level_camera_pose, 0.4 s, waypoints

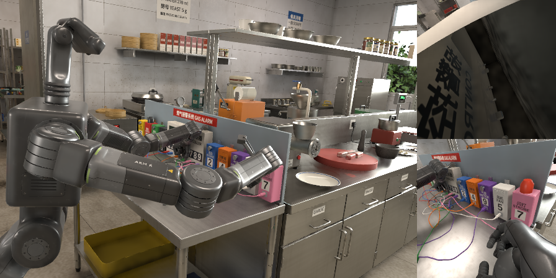R 111 391 1082, -60 74 30, 45 0 90, 14, tips 17 27 106, 17 67 108, 6 43 74, -10 40 66, -22 39 59. L -98 473 1658, 13 97 20, 71 5 -70, 9, tips 11 -35 123, 23 -57 125, 6 -59 125, -10 -43 56, -22 -42 51. Base. Camera 526, 1 21 98, 100 -6 0
R528598520440574530545500590014t500500500i500500500m500500500r500500500l500500500 L476618664513597520571505430009t500500500i500500500m500500500r500500500l500500500 B500500500

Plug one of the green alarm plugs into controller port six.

R528598520440574529545501590013r500500499 L476618665516597520567504426000t513450466i495528485m498527484r499500500l500501500
